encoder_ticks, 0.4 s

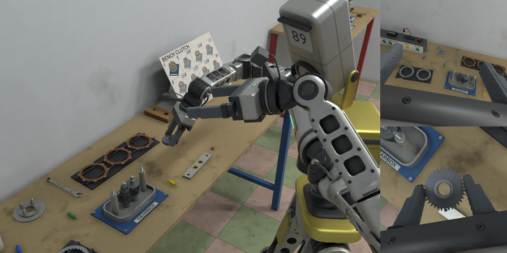R joints 75 57 -76 118 -117 72 42, 485 -191 171, 47 16 -87, 33 -94 0, 54. L joints 32 105 30 127 -73 62 27, 345 260 571, 90 -31 -29, -36 -93 -11, 110. Torso joints 469. Base. Camera 319 958 956, 7 -84 -54, -100 -8 -1
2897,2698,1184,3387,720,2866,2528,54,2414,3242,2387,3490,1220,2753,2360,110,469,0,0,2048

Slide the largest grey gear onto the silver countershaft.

2921,2480,1176,3184,713,2870,2467,44,2415,3241,2387,3491,1219,2754,2360,110,469,0,0,2048
